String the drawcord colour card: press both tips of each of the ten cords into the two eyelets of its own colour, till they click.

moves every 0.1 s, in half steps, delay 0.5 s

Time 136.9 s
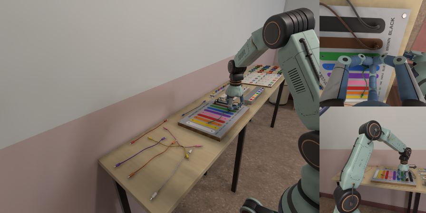C525 R599613467500600500530500404000t500492633i506503634m494504633e600507391

R500506500
hold
hold
hold
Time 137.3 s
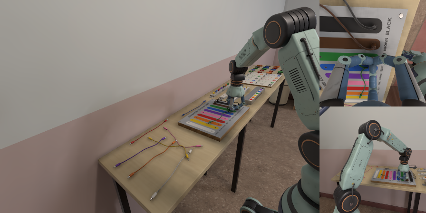C525 R600613466500600500530500404000t500492633i506503634m494504633e600507391

hold
hold
Rt500502498i497499497m502498497
Rt500497499i502502498m498501498
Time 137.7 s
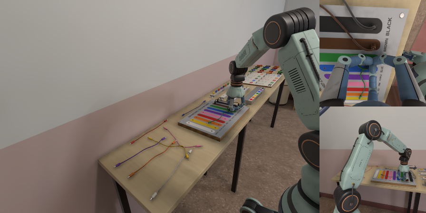C525 R600614466500600500530500404000t500492633i506503634m494504633e600507391

Rt500493500i506504499m494504500
Rt500492500i507504499m493504500
Ri506503500
hold
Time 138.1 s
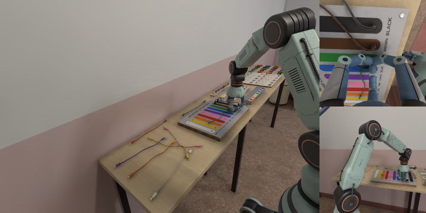C525 R600614466500600500530500404000t500492633i506503634m494504633e600507391

hold
hold
R500496500
R500492500
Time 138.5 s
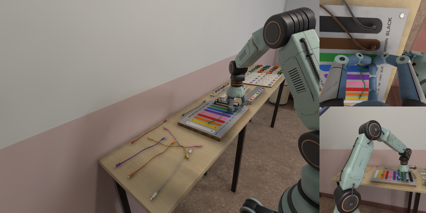C525 R600614466500600500530500404010t500486633i511506632m489507633e600507391

R500490500
R500490500
R500492500
hold
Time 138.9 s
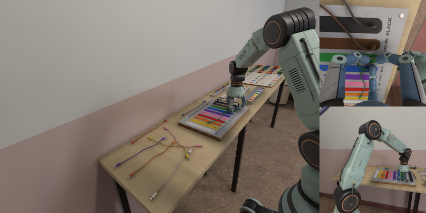C525 R600614466500600500530500404016t500484632i514508632m486508633e600507391

hold
Rt500503500i498499500m502499500
Rt500505500i496498500m504498500
Rt500505500
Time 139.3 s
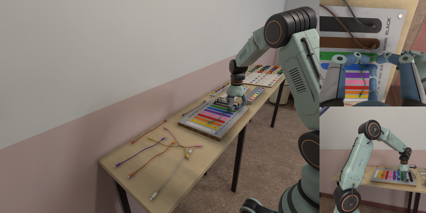C525 R600612466500600500530500404016t500484632i514508632m486508633e600506390

Rt500504500i496498500m504497500
Rt500504500i496498500m504497500
Rt500504500i496498500m504497500
Rt500504500i496498500m505498500
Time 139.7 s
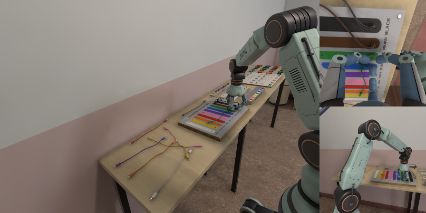C525 R600611466500600500530500404014t500485632i513508632m487508633e600506390

Rt500505500i496497500m504498500
Rt500501499i498499499m503499498
Rt500503498i496497497m505497497
Rt500504497m505497496
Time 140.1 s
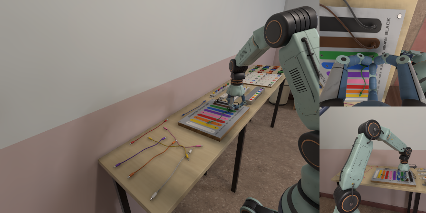C525 R600611466500600500530500404003t500491632i509505633m492504633e600506390

Rt500504498
hold
R500502500
R500504500
R500508500
R500508500
R500508500
R500508500
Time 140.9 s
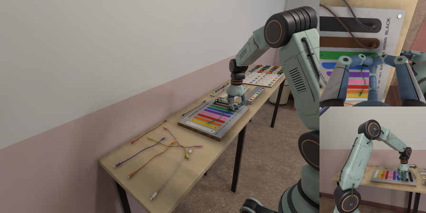C525 R600611466500600500530500404000t500493633i507504633m494504634e600506390

R500508500
R500508500
R500508500t500503498i495497497
R500508500m504498497
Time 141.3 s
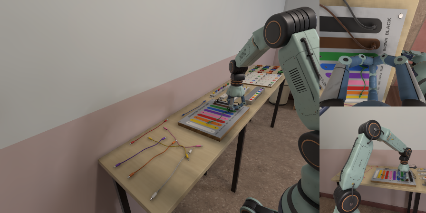C525 R600613466500600500530500404000t500493633i507504633m494504634e600507391

R500508500t500502499
Rt500502498i495497496m505497496
Rt500509493i485491487m515492487
Rt500515487i478487477m522488477
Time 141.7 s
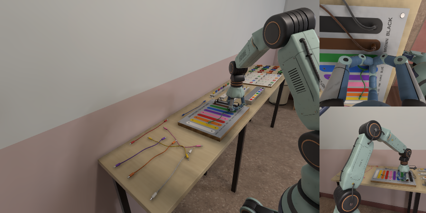C525 R600614466500600500530500404000t500494633i507504633m494504634e600507391

Rt500517486i477487476m523487475
Rt500514489i481489482m519489481
R501500498t500509491i485491485m515492485
R501492498t500498497i497499494m502499494
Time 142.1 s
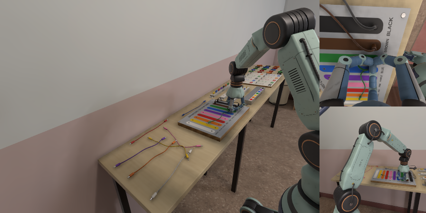C525 R600615467500600501530501405000t500494632i507504633m493504633e600507391

R500482500t500487501i509506500m489506500
R500474500t500484503i513508502m486508502
R500480500t500488503i511507503
Rm494503502
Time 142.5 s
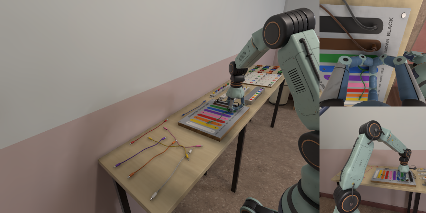C525 R600615467500600501530501405000t500494631i505503632m495504632e600507392

Rt500499500i502501501
Rt500501500m501500500
Rt500500501i501500500m500501500
R499488502t500501500
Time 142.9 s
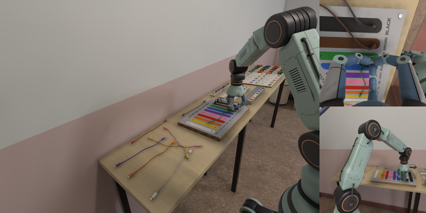C525 R600611466500600500530500404014t500483632i512507631m487507631e600506390

R499472502m499500500
R499468502498474499500m500499500
R498476503494440498500m501499500
R497484505489418498500
R497490505489410498500
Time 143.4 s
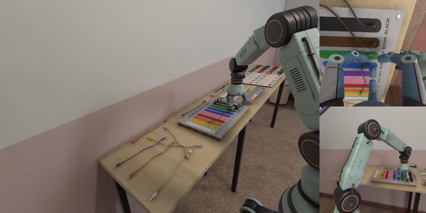C525 R600610466500600500530500404026t500479633i518511633m482511633e600506390

R499492504488406499500
R499492504487404501500
R497492505488406504500
R497494505487406506500
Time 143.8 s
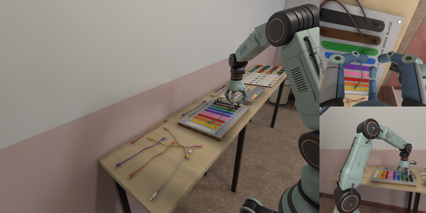C525 R600604467502600498556497418026t500479633i518511633m482510633e600506389

R497494505484408506500
R496496507484408506500
R496496507483406508500
R496496507482408510500
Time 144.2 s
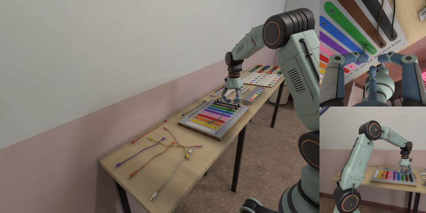C525 R599602468506599492596492475026t500479633i518511633m482510633e599508392

R497496508482408512500
R497498508481408514500
R496498507478408515500
R496500507478410515500
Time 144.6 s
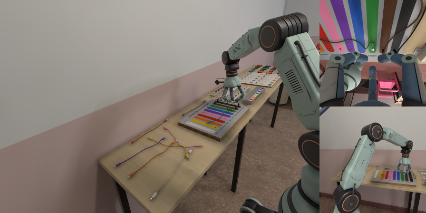C525 R599601469510598486590498544026t500479633i518511633m482510633e598511396

R496500507476408518500
R496500507476410518500
R497502508477410521500
R497500508476412522500
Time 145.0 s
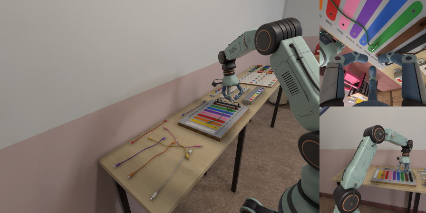C525 R598600470513597481547511587026t500479633i518511633m482510633e598513399

R496502507473412523500
R494502508473412523500
R494502508473412526500
R496502507472414527500
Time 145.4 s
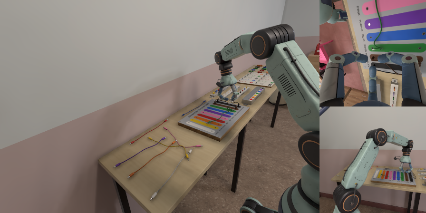C525 R597600471517595474480529594026t500479633i518511633m482510633e597518404

R496504507472414527500
R496506507471414529500
R496506507468416530500
R497506508467416531500
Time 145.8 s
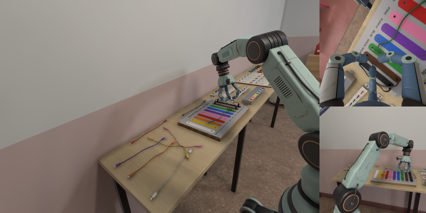C525 R597600473520593468423535553026t500479633i518511633m482510633e596523409

R497508508468418534500
R497510505467418536500
R497514505471432529500
R498516503478450522500
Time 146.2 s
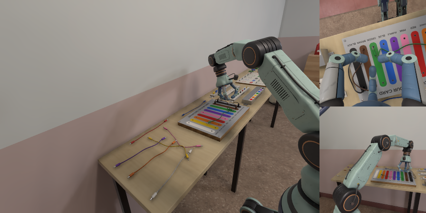C525 R596601474523590463403520487026t500479633i518511633m482510633e595528413

R499512502488472514500
R500504500497490505500
R500500500500498500500
hold
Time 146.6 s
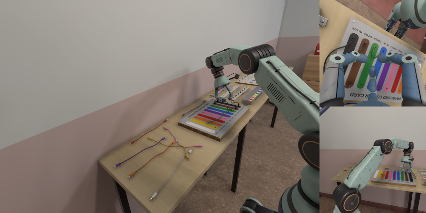C525 R595602475527586457429488431026t500479633i518511633m482510633e594535418

Rt500502500i498499500m502499500
R506508492500492500500t500503498i496497497m505497497
R510520481500478500500t500501500i499499500m501499500
R512530472500466500500t500504498i494496497m507496496
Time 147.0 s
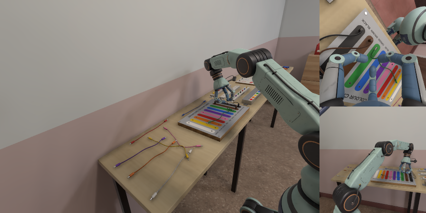C525 R595605476528585455450474418026t500479633i518511633m482510633e593538419

R513538470500460500500t500500501i501500501m500500501
R509538479500468500500t500504498i495497497m506497497
R504528491t500499501i501501502m497502502
R499516497i501501502
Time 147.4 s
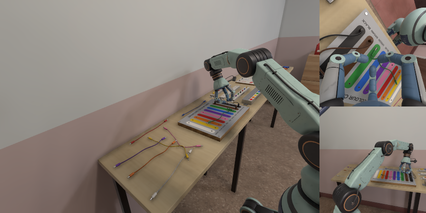C525 R595605475529585456452473417022t500481632i517510632m484509632e593537419

R500506500
Rt500499501
Rm497501502
Rt500499501m496501502
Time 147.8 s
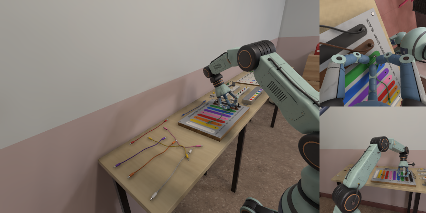C525 R598614470540585465475473407013t500484631i513507630m488507630e590529413

Rm496501503
Rt500502501i498499500m498500503
Rt500505501i496498500m502498502
R498504499t500505500m503498501
